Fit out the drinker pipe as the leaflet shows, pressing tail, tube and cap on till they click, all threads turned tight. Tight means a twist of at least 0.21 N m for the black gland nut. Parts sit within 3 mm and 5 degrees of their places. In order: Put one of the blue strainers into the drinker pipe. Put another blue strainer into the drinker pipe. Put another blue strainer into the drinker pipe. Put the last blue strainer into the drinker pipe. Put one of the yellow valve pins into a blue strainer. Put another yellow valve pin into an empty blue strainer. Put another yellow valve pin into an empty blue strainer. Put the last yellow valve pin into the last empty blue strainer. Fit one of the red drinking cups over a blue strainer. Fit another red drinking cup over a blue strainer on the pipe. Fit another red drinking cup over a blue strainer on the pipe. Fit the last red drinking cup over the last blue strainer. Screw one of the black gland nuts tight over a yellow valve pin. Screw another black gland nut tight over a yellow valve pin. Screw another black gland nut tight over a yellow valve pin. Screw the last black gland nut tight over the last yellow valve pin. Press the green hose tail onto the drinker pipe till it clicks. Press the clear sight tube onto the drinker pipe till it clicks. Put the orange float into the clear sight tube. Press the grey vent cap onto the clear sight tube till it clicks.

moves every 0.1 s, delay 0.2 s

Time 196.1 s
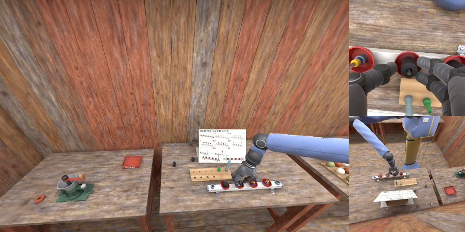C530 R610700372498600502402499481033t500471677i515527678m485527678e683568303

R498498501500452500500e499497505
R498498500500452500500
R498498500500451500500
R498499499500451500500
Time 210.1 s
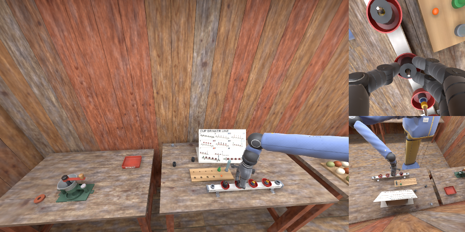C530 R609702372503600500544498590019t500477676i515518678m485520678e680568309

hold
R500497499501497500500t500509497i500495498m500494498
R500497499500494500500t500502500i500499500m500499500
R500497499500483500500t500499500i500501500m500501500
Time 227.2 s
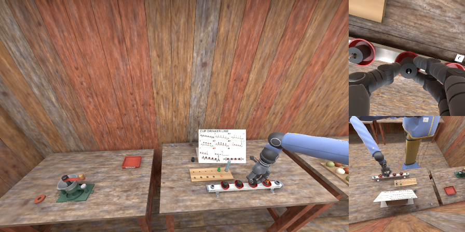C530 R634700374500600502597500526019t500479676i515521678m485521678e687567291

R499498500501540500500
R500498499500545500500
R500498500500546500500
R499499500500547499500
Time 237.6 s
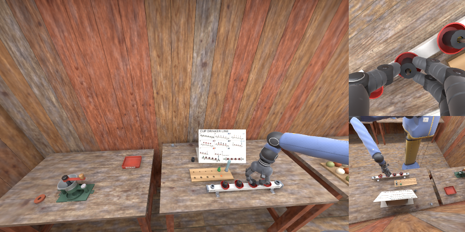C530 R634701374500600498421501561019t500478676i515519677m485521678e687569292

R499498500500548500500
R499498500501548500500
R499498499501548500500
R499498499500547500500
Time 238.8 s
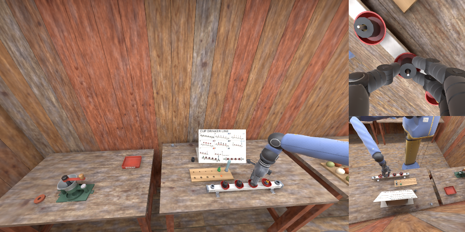C530 R633701374498600501568501573020t500478676i515519677m485521678e687568291

R500498499500498500500t500506498i500497499m500496499
R500497499500494500500t500501500i500499500m500499500
R500497498501484500500t500499500i500501500m500501500
R500498498501472500500t500498500i500502500m500502500
R499498499500461500500t500497500i500503500m500504500
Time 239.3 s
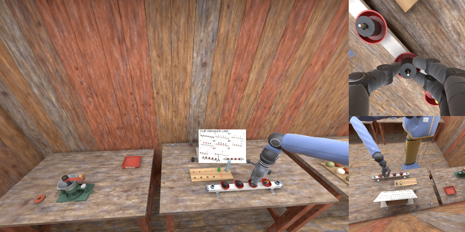C530 R634701374498600501563501578021t500477676i515520677m485522678e687568290

R499498499500454500500t500497500i500503500m500504500
R499498499500451500500
R500498499500451500500i500503500
R499498499500451500500t500499500i500503500m500501500
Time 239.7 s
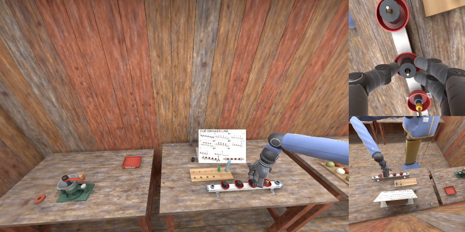C530 R634701374498600500517500598027t500474677i515523678m485525678e687568291

R499498499500451500500
R499498499500451500500t500499500
R500499499500451500500
R500499499500451500500
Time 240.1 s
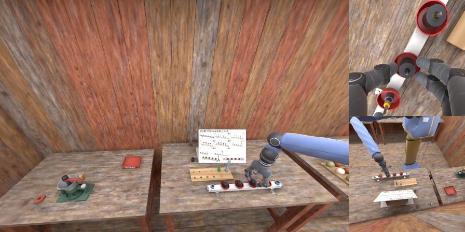C530 R634701374499600499440500580032t500472677i515526678m485527678e687569292

R499498499500451500500
R499498499500452500500
R499498499500451500500
R499498499500451500500
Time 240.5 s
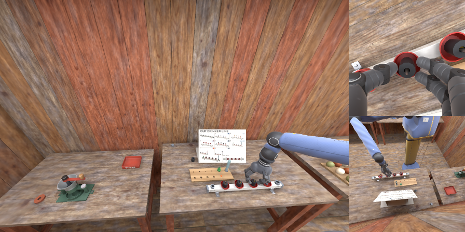C530 R634701374500600498404500528032t500472677i515526678m485527678e686569292

R499498500500451500500
R499499500501451500500
R499499499501451500500
R499498498500451500500
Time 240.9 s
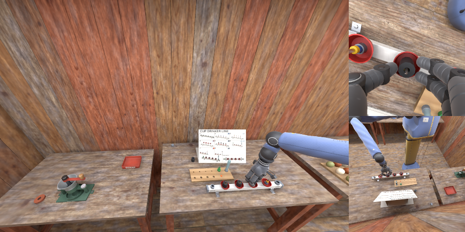C530 R634701374501600499414500449032t500472677i515526678m485527678e686569293

R499498499500451500500
R499498499500451500500
R499498499500451500500
R498498499500453500500
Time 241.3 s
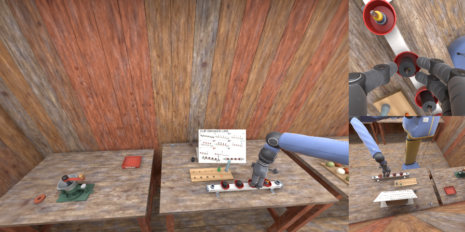C530 R634701374502600500461501408032t500472677i515526678m485527678e686569292

R498498499500453500500
R499498499500453500500
R499499499500453500500
R499499498500454500500
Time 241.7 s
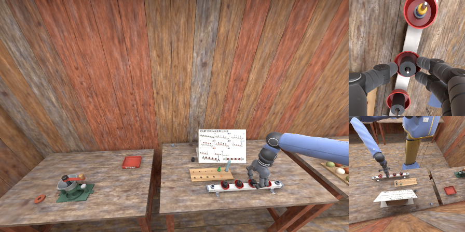C530 R634701374502600501540500408032t500472677i515526678m485527678e687569292

R499498498500453500500
R499498498500453501500
R499498498500453501500
R499498499500454500500
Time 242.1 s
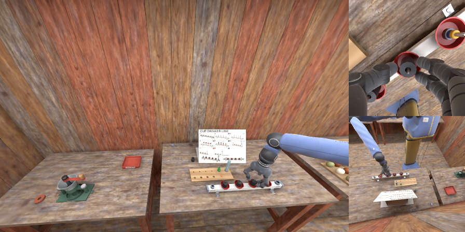C530 R634701374501600502589500455032t500472677i515526678m485527678e687568291

R499498499500457500500
R499499499500463500500
R499499499500478500500
R499498498500492500500
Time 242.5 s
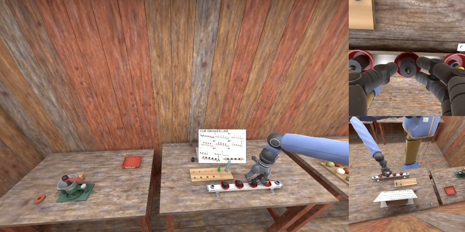C530 R634701374500600502598500519032t500472677i515526678m485527678e687568291

R499498498
hold
Rt500504500i500497500m500495500
R499499499500502500500t500505500i500496500
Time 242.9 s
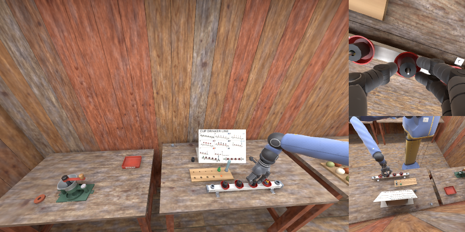C530 R634701374500600502595500532032t500472677i515526678m485527678e687568291

R499499499500504500500t500505500m500495500
R499499499501505500500t500505500i500496500m500495500
R499498499501506500500t500501500i500496501m500499500
R499498498500512500500i500496501
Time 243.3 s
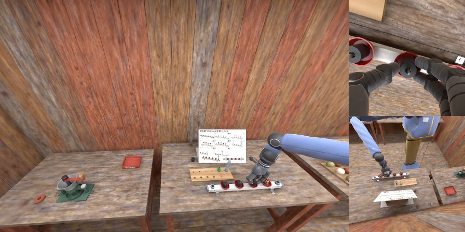C530 R633701374500600502596500527023t500477677i515523678m485522678e687568290

R499499499500521500500i500499500
R499499500500533500500t500507498i500497498m500494498
R499498500500542500500t500511496i500495497m500491497
R499498499500546500500t500513495i500493497m500489496
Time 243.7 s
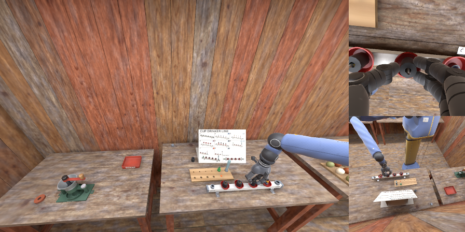C530 R633701374500600502600500504023t500476677i515521679m485523679e687568290

R499498499500547500500t500513495i500491497m500488496
R500498499500548499500t500513495m500488496
R500498499501548499500i500491497
R499497499501547500500
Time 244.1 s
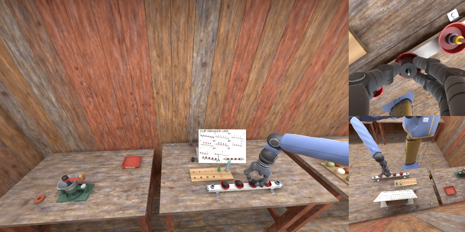C530 R634701374501600501574500433019t500478676i515520677m485521678e687569291

R500497499500547500500
R500498499500547500500
R499497499500548499500
R499497499500549499500
